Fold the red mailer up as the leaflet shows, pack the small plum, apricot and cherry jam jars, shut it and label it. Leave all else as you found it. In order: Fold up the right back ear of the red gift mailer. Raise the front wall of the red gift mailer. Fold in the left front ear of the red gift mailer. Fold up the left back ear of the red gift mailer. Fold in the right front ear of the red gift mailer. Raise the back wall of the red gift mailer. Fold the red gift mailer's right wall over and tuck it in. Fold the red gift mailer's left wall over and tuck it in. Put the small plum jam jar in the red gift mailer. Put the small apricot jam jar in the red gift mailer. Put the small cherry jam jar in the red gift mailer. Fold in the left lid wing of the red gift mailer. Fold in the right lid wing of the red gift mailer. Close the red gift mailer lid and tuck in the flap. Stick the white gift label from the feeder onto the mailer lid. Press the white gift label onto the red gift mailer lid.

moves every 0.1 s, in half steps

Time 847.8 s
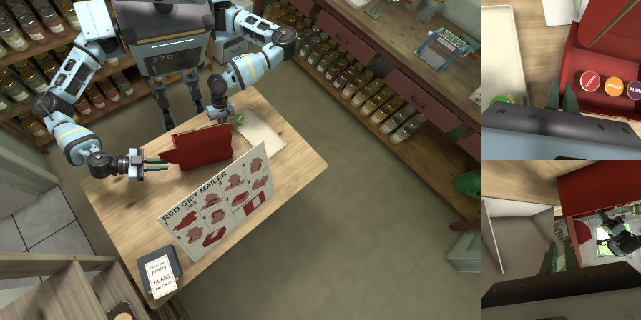C566 R449705328596525514485504599015e343694376 L501725377516587453405500469009e556657440

R505502522493490499500
R510502524495488498510
R516502524497488499500
R522500521498488501509
R526500522500488500500
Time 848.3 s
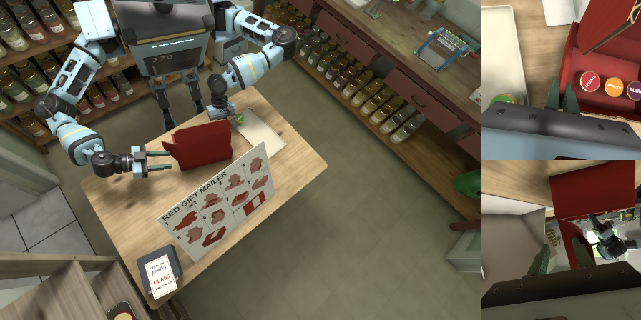C566 R451705333594525522475509596046e345695375 L501725377516587453405500469009e557657441

R526500522500488500508
R528500521500492500500
R531500522500496500504
R535500522
R536500518500500500493
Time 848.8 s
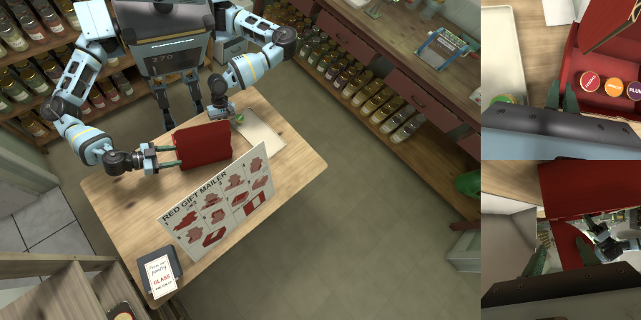C566 R459705339593525528469509595058e350696374 L501725377516587453405500469009e557657441

R538500513
R540500507500500500481e526494489
R534500503
R528500499501500502481
R521498498
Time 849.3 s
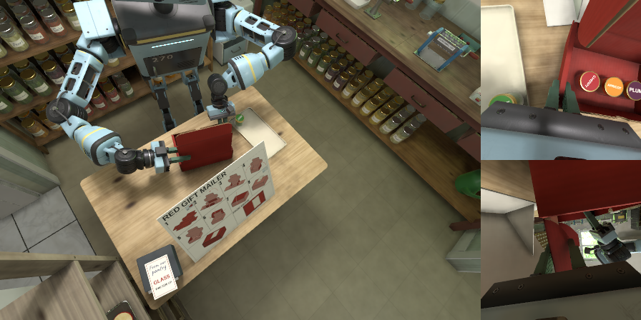C566 R467705340592526528469509594028e356695371 L501725377516587453405500468009e556657440

R517498499500500500490
R512500497500500500490
R509500496500500500500
hold
hold
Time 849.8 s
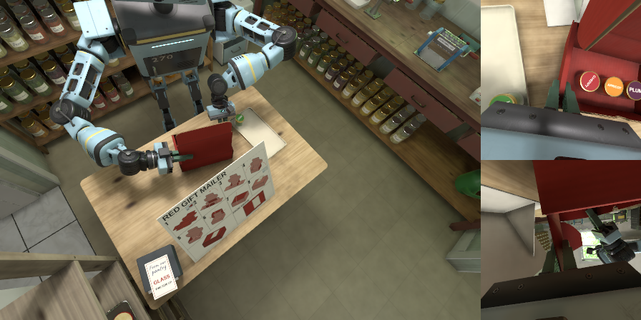C566 R470705339592526529468509594009e359695370 L501725377516587453405500468009e556657440

R504502500500502500497
hold
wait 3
R500502504500502500517
R493502509500502500537
R484502509
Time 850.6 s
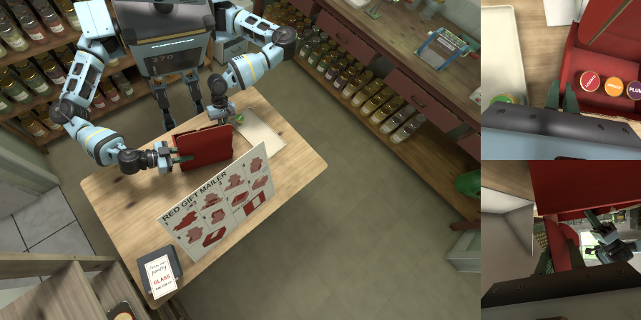C566 R469705340592526529468509594034e358695371 L501725377516587453405500468009e556657440

R477502501500502500530
R471502497
R468500496
R466500492
R466500490500500500494
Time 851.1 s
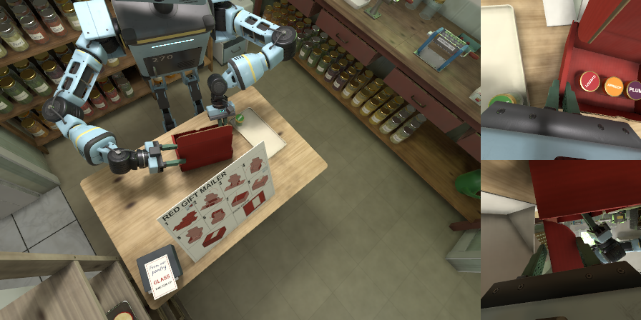C566 R462705340592526528469509595057e351695373 L501725377516587453405500468009e556657440

R466500486
R466498482500500500488
R462492477501500497500
R459478474
R477444486503500492500
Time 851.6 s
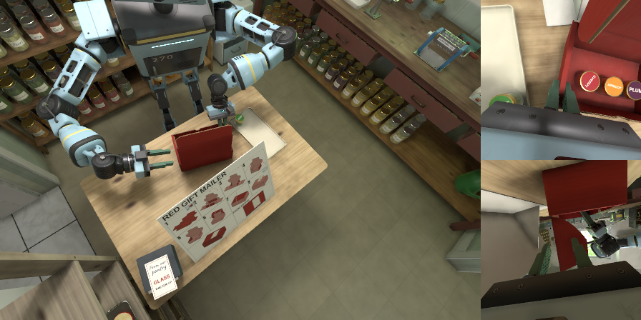C566 R451701334593524528469509595041e347695374 L501725377516587453405500468009e556657440

R499406498505498485505e498474494
R510392509506498482500
R515394509505498485500
R524418512504498490500
R535446516502500495500
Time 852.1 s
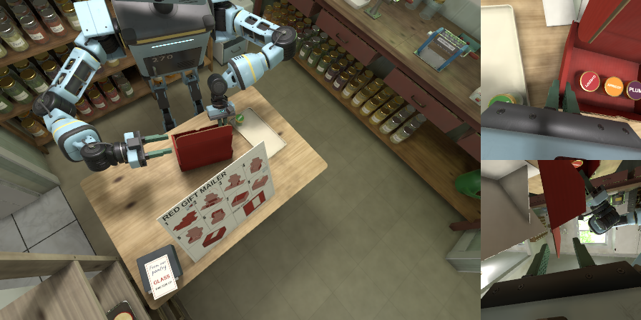C566 R455676337595511531468509594046e348688372 L501725377516587453405500468009e556657440

R526474511
hold
R499500498
hold
R504500500502500499492
